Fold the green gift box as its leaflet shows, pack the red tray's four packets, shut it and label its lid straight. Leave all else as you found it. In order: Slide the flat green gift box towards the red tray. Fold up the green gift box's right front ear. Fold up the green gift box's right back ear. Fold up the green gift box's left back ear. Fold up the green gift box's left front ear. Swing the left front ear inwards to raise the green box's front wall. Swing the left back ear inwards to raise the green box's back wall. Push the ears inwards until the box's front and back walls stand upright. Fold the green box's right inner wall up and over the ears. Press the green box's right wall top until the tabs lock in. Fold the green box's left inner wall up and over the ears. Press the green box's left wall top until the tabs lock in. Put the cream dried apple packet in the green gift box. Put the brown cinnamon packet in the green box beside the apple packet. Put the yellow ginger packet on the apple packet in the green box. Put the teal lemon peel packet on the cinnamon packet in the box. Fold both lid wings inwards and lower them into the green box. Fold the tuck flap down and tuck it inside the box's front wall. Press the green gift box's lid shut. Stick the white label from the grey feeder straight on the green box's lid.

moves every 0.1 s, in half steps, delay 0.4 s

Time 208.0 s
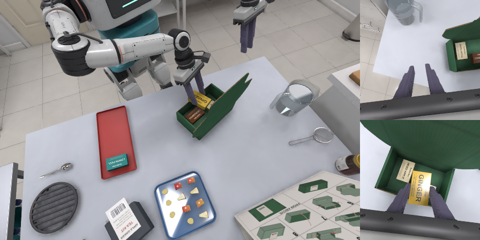C562 R517651351528593477439499421051e428573332 L567628399519596480427500431030e551558487

R513576490
R503558489
R499534494
hold
R499502498
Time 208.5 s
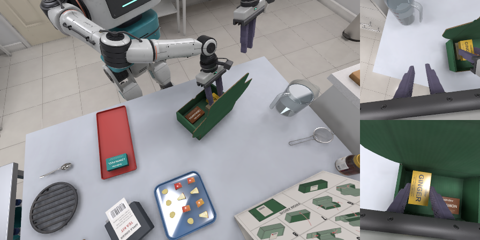C562 R535666355526593473427500432051e449583349 L567628399519596480427500431030e551558487

hold
hold
R500500500498500501510
R500500500498500501507
R500500500500500500500
hold
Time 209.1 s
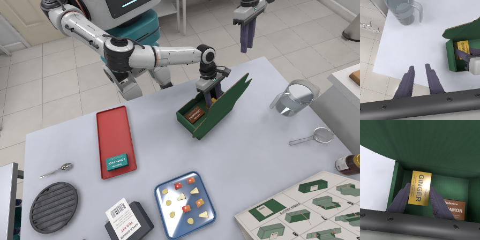C562 R535672354526593473427501431051e449588350 L567628399519596480427500431030e552558487

hold
hold
R500490500
R498474501
R495450503
R485426506
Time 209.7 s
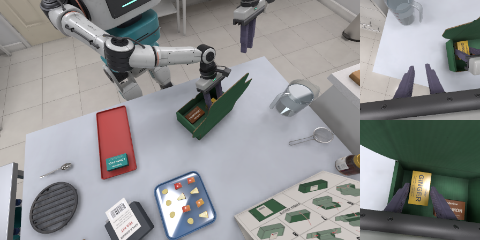C562 R536672354526593473427500431058e449588350 L567628399519596480427500431030e552558487

R460428495501504502500
R425454469501508502500
R399484447500512500500e423468434
R389500439500514500500
R388506437501514502500
